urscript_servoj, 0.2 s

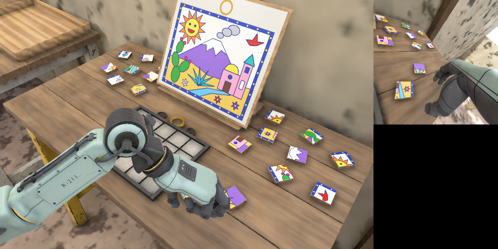R joints 30 -7 126 -18 -87 27, 423 -249 77, 0 0 -100, 49 -87 0, 68, tips 20 13 149, 31 100 150, 8 100 149, -13 48 79. Torso joints 708. Base. Camera 118 -471 674, 57 46 -68, 62 -78 0
servoj([0.5177, -0.1158, 2.1954, -0.3157, -1.5123, 0.4627])
rq_move(105)
set_thumb([0.020, 0.013, 0.149])
set_index([0.031, 0.100, 0.150])
set_middle([0.008, 0.100, 0.149])
set_ring([-0.013, 0.048, 0.079])
set_torso([0.708])
set_base([0.000, 0.000, 0.0000])

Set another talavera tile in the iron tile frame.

servoj([0.5550, -0.0789, 2.1405, -0.2093, -1.4454, 0.3136])
rq_move(86)
set_thumb([0.019, 0.008, 0.149])
set_index([0.031, 0.103, 0.150])
set_middle([0.008, 0.104, 0.149])
set_ring([-0.013, 0.048, 0.080])
